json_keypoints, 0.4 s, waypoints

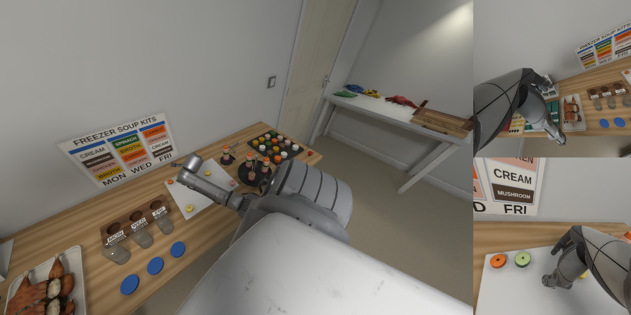R 645 -457 66, 24 16 -96, 53 -85 -1, 32, tips 13 17 134, 16 84 136, 7 47 80, -11 44 71. L 473 119 636, 0 0 -100, -100 0 0, 104, tips 9 10 133, 25 -112 135, 6 -113 135, -11 -113 131. Base. Head -59 43. Camera 98 -72 765, 37 -63 -68, -86 -51 0
{"right": {"points": [615.9, -475.5, 180.7, 631.4, -434.4, 66.0, 659.0, -478.7, 65.8], "thumb": [13.1, 17.1, 133.9], "index": [16.1, 84.1, 135.8], "middle": [7.1, 46.7, 79.7], "ring": [-10.6, 43.7, 71.2]}, "left": {"points": [473.6, 118.7, 755.6, 411.5, 118.8, 635.7, 535.2, 118.9, 635.5], "thumb": [8.8, 9.9, 133.1], "index": [24.9, -112.5, 134.8], "middle": [6.5, -112.6, 135.3], "ring": [-11.3, -113.2, 131.3]}, "base": [0.0, 0.0, 0.000], "head": [-1.032, 0.751]}

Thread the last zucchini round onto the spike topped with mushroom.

{"right": {"points": [675.3, -440.4, 160.2, 691.6, -399.6, 45.5, 719.0, -444.3, 45.5], "thumb": [13.5, 17.4, 133.9], "index": [16.1, 84.3, 135.8], "middle": [7.1, 46.7, 79.8], "ring": [-10.6, 43.7, 71.3]}, "left": {"points": [473.4, 119.1, 755.6, 411.3, 119.1, 635.8, 535.0, 119.2, 635.5]}, "base": [-0.1, 0.1, 0.000]}
